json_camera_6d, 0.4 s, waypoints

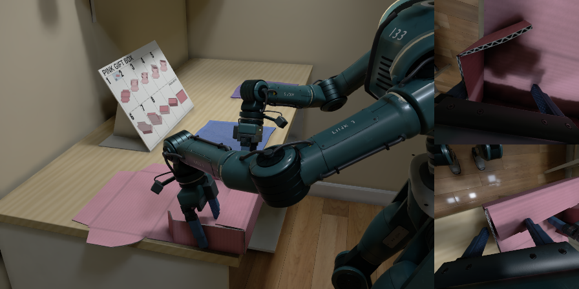R 81 65 1177, -9 99 6, -27 3 -96, 78. L -16 194 1019, 31 90 30, 27 -38 88, 109. Base. Camera 1441, -2 -90 -44
{"right": {"position": [0.081, 0.065, 1.177], "rotation": [0.958, 0.100, -0.267, -0.271, 0.030, -0.962], "gripper": 0.078}, "left": {"position": [-0.016, 0.194, 1.019], "rotation": [-0.911, 0.192, 0.366, 0.273, -0.385, 0.882], "gripper": 0.109}, "base": [0.000, 0.000, 0.000]}

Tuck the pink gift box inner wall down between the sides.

{"right": {"position": [0.087, 0.070, 1.186], "rotation": [0.923, 0.100, -0.372, -0.375, 0.019, -0.927], "gripper": 0.091}, "left": {"position": [-0.015, 0.202, 1.023], "rotation": [-0.914, 0.200, 0.352, 0.267, -0.357, 0.895], "gripper": 0.110}, "base": [0.000, 0.000, 0.000]}
